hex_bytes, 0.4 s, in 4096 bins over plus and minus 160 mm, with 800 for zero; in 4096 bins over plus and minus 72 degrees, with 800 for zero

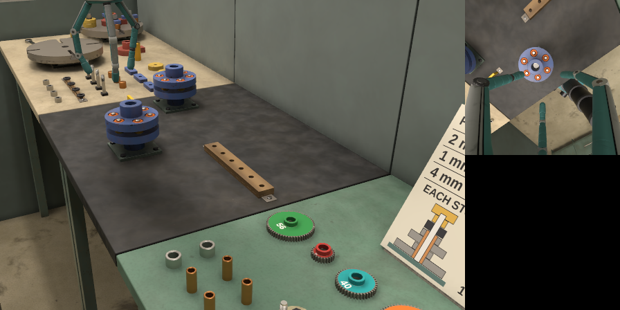R -257 327 1078, 1 100 -1, -64 0 -77, 89, tips 0 -51 199, 44 25 200, -44 25 199. Base. Camera 524, 0 44 90, 100 -1 0

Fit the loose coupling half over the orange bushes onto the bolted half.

7E48417A38008008007D0800800800800800800800800800800800800
